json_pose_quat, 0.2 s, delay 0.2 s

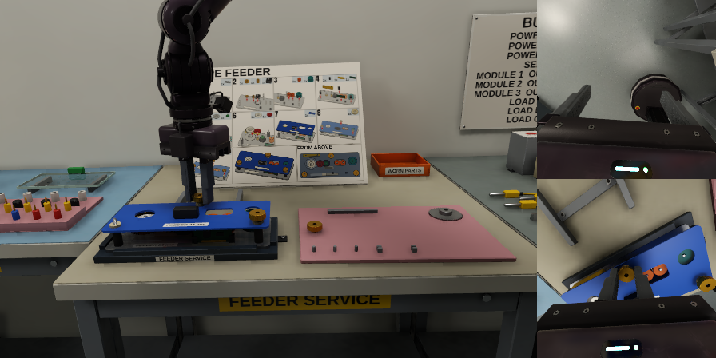R 510 -131 69, 0 0 -100, -96 -27 0, 24. L 486 356 158, 0 0 -100, 0 -100 0, 110. Base. Camera -14 278 307, 63 -71 -31, -76 -65 -4
{"right": {"position": [0.510, -0.131, 0.069], "rotation": [0.001, -0.797, 0.605, 0.002], "gripper": 0.024}, "left": {"position": [0.486, 0.356, 0.158], "rotation": [0.001, 1.000, 0.000, -0.001], "gripper": 0.110}, "base": [0.000, 0.000, 0.000]}

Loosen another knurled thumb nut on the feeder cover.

{"right": {"rotation": [0.000, -0.797, 0.604, 0.002], "gripper": 0.039}}
